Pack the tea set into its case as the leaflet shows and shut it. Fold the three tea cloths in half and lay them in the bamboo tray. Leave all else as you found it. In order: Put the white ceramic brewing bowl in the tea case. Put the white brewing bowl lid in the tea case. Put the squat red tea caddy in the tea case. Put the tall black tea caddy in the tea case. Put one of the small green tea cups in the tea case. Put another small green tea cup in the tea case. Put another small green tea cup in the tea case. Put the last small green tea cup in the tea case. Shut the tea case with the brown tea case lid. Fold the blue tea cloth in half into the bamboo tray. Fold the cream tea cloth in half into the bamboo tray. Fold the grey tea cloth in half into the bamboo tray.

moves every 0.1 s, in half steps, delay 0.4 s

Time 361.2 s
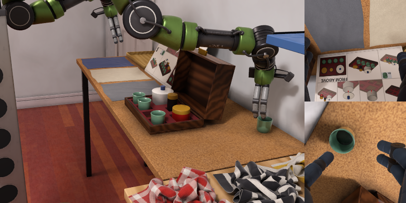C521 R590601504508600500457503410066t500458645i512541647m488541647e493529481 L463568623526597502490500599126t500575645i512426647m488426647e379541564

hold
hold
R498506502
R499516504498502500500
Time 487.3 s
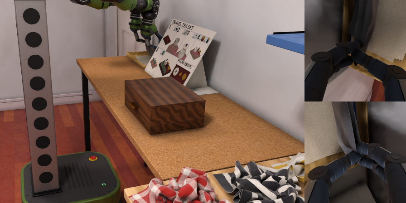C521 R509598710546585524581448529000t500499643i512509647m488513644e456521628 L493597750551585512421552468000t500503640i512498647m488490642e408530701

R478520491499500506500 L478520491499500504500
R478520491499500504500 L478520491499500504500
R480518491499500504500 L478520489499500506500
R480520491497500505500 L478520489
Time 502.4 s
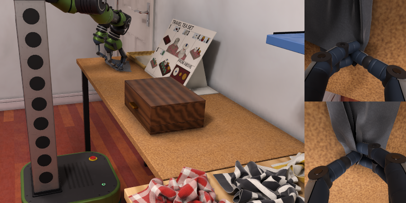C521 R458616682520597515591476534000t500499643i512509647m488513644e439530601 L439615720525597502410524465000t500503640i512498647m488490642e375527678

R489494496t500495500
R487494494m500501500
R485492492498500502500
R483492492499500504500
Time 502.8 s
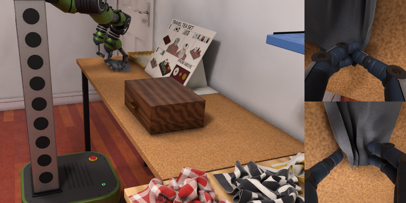C521 R457615681519597514591477534043t500469646i512529647m488529647e439530601 L439615720525597502410524465000t500503640i512498647m488490642e375527678

R480492491
R480492491499500504500
R478492491
R479490493
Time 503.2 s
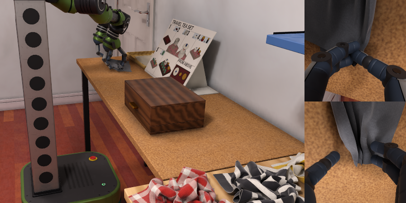C521 R456615681518597514592478534047t500468645i512531646m488531646e439530600 L439615720525597502410524465000t500503640i512498647m488490642e375527678

R479490493499500504500
R479490493
R480490491499500504500
R480490491
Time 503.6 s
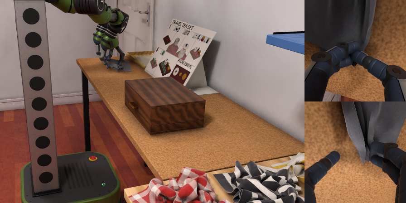C521 R452613679516598513592481534046t500468645i512531646m488531646e438530598 L439615720525597502410524465000t500503640i512498647m488490642e375527678

R483492492499498504500
R485492494
hold
hold
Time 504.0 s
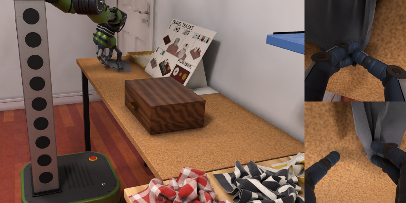C521 R449612678514598512592483534046t500468645i512531646m488531646e437531597 L439615720525597502410524465000t500503640i512498647m488490642e375527678

hold
hold
R509496493496498501500
R521492489494494501500
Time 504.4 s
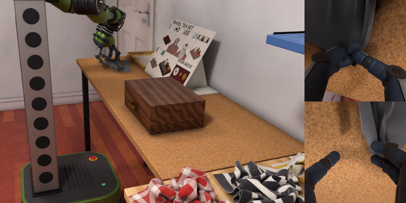C521 R447611677512598512592484535046t500468645i512531646m488531646e437531596 L439615720525597502410524465000t500503640i512498647m488490642e375527678

R536488485490490503500
R544488481486488504500
R551492478484486504500
R553498478482486503500
R555504478482486503500
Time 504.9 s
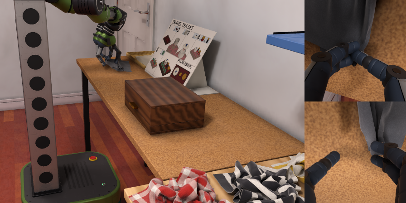C521 R449610676512599510592485537046t500468645i512531646m488531646e437531596 L439615720525597502410524465000t500503640i512498647m488490642e375527678

R553512478480486503500
R552518484480486505500
R549526487480486505500
R539532492484490504500
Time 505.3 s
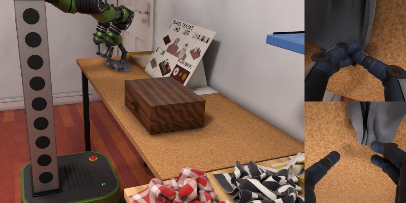C521 R457609673509600503589491545046t500468645i512531646m488531646e439530600 L439615720525597502410524465000t500503640i512498647m488490642e375527678

R528536496488492504500
R516532498492496503500
R508526501
R508516503
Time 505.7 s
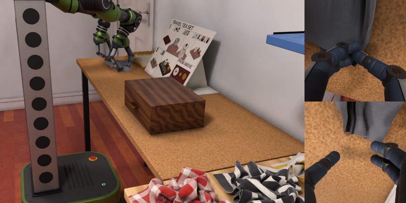C521 R465612671506600493585498552046t500468645i512531646m488531646e443529608 L439615720525597502410524465000t500503640i512498647m488490642e375527678

R511508506
R513502508
R516502510
R518500512i500505502
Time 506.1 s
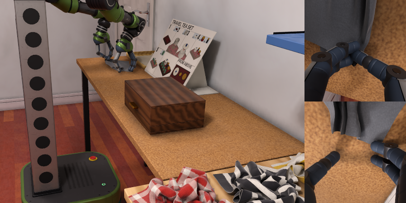C521 R468618671505599489584502554046t500468645i512531646m488531646e447527614 L439615720525597502410524465000t500503640i512498647m488490642e375527678

R518500512i500506502
R518500512i500508502
R518500512i500509502
R518502512i500510502
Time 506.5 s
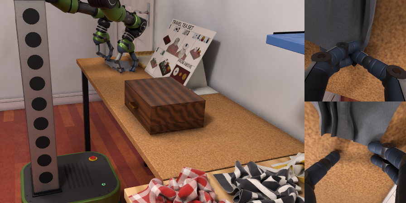C521 R470618672505599489584502554044t500468645i512526645m488531646e449526617 L439615720525597502410524465000t500503640i512498647m488490642e375527678

R518502512i500510502
R518502514i500511502
R518502514i500512502
R518502514i500513502
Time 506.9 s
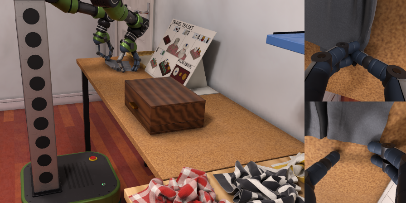C521 R473618674505599489584502554044t500468645i512527646m488531646e450525620 L439615720525597502410524465000t500503640i512498647m488490642e375527678

R518502514i500514503
hold
Ri500514503
R504502501i500515503
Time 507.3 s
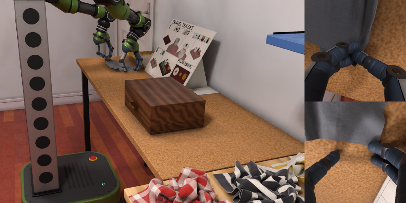C521 R476618676505599489584502554045t500468645i512527646m488531646e453523623 L439615720525597502410524465000t500503640i512498647m488490642e375527678

Ri500516502
Ri500516502
Ri500516502
Ri500516502
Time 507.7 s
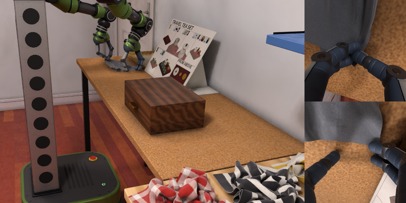C521 R477618677505599489584502554045t500468645i512528646m488531646e454522626 L439615720525597502410524465000t500503640i512498647m488490642e375527678

hold
Ri500516502
hold
R502498500t500508500i500496501m500492500
R502490500502502500500t500503500i500499500m500498500
R496478499504504499500t500512497i500490498m500491498
